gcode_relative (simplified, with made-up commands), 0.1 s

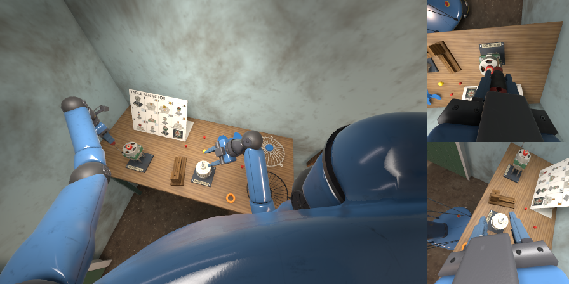R 393 -119 1126, 29 63 -72, 95 -9 30, 50. L 688 322 1100, 0 0 -100, 77 64 0, 31. Base. Camera 96 -24 1752, 50 -19 -84, -35 -94 0

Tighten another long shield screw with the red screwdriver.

T2 G91 G1 X0.2 Y0.0 Z-3.2 A0.0 B0.0 C-1.7 S0.0
